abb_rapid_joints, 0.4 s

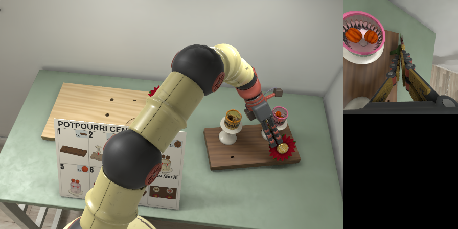R joints 32 40 23 76 -51 54 -108, 508 -503 123, -33 -53 -78, -84 -22 50, 2. Torso joints 255. Base. Camera -149 -169 1135, 59 3 -81, 8 -100 2
MoveAbsJ [32.0,39.6,23.1,75.7,-50.8,54.1,-108.0], vmax, fine, tool0;
g_MoveTo 1.6;
Set_torso [254.6];
Set_base [0.0,0.0,0.0];

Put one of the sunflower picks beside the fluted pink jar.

MoveAbsJ [32.1,40.4,23.2,75.2,-51.0,53.8,-107.7], vmax, fine, tool0;
g_MoveTo 15.6;
Set_base [0.1,0.0,0.0];
